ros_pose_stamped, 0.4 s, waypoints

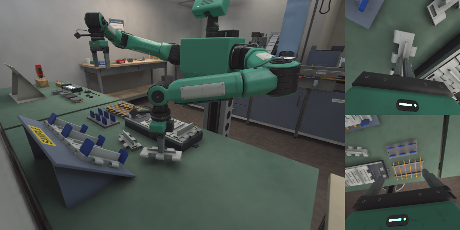R 577 -342 308, 0 0 -100, 0 -100 0, 110. L 657 172 55, 1 0 -100, -86 -51 -1, 5. Base. Camera 1035 563 409, -69 -62 -38, -66 75 0
right_pose: {position: {x: 0.5769, y: -0.3423, z: 0.3075}, orientation: {x: -1.000, y: 0.000, z: 0.001, w: 0.000}}
right_gripper: {position: 0.1100}
left_pose: {position: {x: 0.6567, y: 0.1716, z: 0.0549}, orientation: {x: -0.868, y: 0.496, z: -0.001, w: 0.003}}
left_gripper: {position: 0.0053}
base: {forward: 0.0000, left: 0.0000, turn_left: 0.000}

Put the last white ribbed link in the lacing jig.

right_pose: {position: {x: 0.5763, y: -0.3421, z: 0.3079}, orientation: {x: -1.000, y: 0.000, z: 0.001, w: 0.000}}
left_pose: {position: {x: 0.6297, y: 0.1275, z: 0.1332}, orientation: {x: -0.770, y: 0.639, z: -0.003, w: 0.002}}
left_gripper: {position: 0.0000}
